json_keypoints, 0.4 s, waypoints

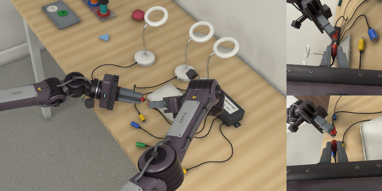R 685 -211 84, 7 86 -51, 78 -37 -51, 12. L 698 -151 77, 22 -97 -11, -19 7 -98, 13. Camera -186 -461 1106, 64 21 -74, 36 -93 4
{"right": {"points": [676.7, -313.6, 145.3, 672.5, -204.8, 92.2, 697.8, -216.8, 75.7]}, "left": {"points": [671.5, -34.7, 90.2, 694.7, -149.8, 60.7, 701.0, -152.1, 92.8]}}

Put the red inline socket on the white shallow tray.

{"right": {"points": [676.6, -314.1, 145.5, 677.2, -207.7, 89.2, 692.8, -215.0, 79.0]}, "left": {"points": [664.8, -38.0, 83.2, 695.4, -153.3, 67.0, 697.2, -153.9, 86.9]}}
